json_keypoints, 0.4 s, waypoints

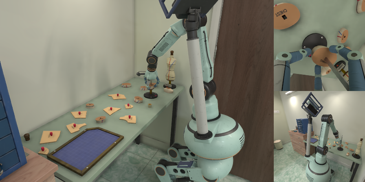R 376 -101 93, 23 -31 -92, 14 -93 35, 54, tips 0 -31 145, 34 16 146, -33 14 146. Base. Camera -318 1100 631, 52 -76 -39, -83 -56 0
{"arm": {"points": [348.8, -63.4, 203.8, 371.2, -66.3, 80.4, 381.3, -134.7, 105.8], "thumb": [0.0, -30.6, 144.7], "index": [34.3, 15.7, 146.1], "middle": [-33.3, 14.1, 146.1]}, "base": [0.0, 0.0, 0.000]}

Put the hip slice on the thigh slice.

{"arm": {"points": [355.3, -34.2, 249.5, 372.7, -19.5, 120.3, 394.6, -117.3, 155.8], "thumb": [0.0, -50.6, 146.7], "index": [45.3, 24.7, 147.1], "middle": [-44.2, 25.6, 146.5]}}
